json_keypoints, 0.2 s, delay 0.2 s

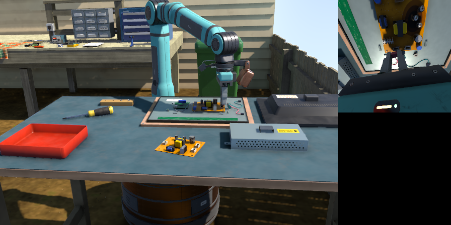R 476 295 908, 0 0 -100, -99 -10 0, 16. Base. Camera 1706 240 1296, -93 -12 -33, -12 99 -4
{"arm": {"points": [475.3, 294.6, 1027.8, 493.3, 296.5, 907.9, 457.9, 292.9, 907.8]}, "base": [0.0, 0.0, 0.000]}

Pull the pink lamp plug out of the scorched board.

{"arm": {"points": [492.9, 320.2, 1027.5, 501.2, 325.3, 907.5, 484.3, 314.7, 907.5]}, "base": [-0.2, 0.0, 0.000]}
